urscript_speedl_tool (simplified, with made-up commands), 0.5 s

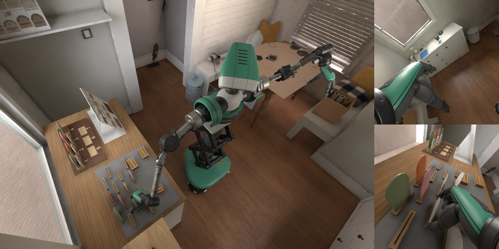R -250 1206 291, -27 94 -21, -60 1 80, 49, tips 15 3 125, 15 90 126, 6 44 71, -10 40 63, -21 39 57. L 847 676 847, 0 100 0, -60 0 80, 96, tips 15 12 123, 21 -106 124, 4 -106 125, -13 -107 122, -28 -104 102. Base. Camera 1268, 5 79 61, 100 -6 0

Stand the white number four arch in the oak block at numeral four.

right: speedl(in_tool([0.010, 0.000, -0.025, 0.00, 0.00, 0.00]), a=5)
right: rq_move(165)
right: set_thumb([0.000, 0.000, 0.000])
right: set_index([0.000, -0.003, -0.001])
right: set_middle([0.000, 0.000, -0.006])
right: set_ring([0.000, 0.001, -0.005])
right: set_little([-0.001, 0.002, -0.004])
left: speedl(in_tool([0.000, 0.000, 0.000, 0.00, 0.00, 0.00]), a=5)
left: rq_move(0)
left: set_thumb([0.000, 0.000, 0.000])
left: set_index([0.000, 0.000, 0.000])
left: set_middle([0.000, 0.000, 0.000])
left: set_ring([0.000, 0.000, 0.000])
left: set_little([0.000, 0.000, 0.000])
set_base([0.000, 0.000, 0.000])
